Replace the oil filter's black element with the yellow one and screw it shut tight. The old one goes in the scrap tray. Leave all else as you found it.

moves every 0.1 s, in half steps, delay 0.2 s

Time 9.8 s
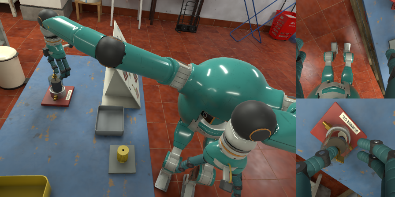C542 R423639430500600500580500440031t500478644i512526647m488526647e484580389 L559618313499600501405499532126t500575645i512426647m488426647e631580318

R498500458499502501500
R513498462
R526500472500502500500t500502499
R533500488t500504499
R535500502500502500500t500506499e522484482
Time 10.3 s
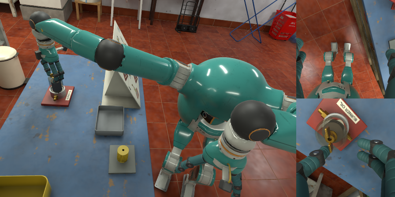C542 R420639423500600500579500438043t500466647i512526647m488526647e485581386 L558618313500600501405499532126t500575645i512426647m488426647e631580318

R529498519t500507499
R521498530500502500500t500506499
R505500537500504500500t500504499
R489500538t500502499
R475500529
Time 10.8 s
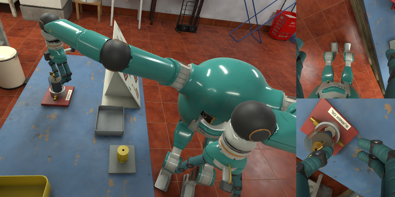C542 R428639424500600500578500437037t500473645i512526647m488526647e489578382 L558618313500600501405499532126t500575645i512426647m488426647e631580318

R467502518501504499500t500497501
R462502501
R464502485500502500500t500493502
R471502470499502501500t500492502
R484500460t500494501
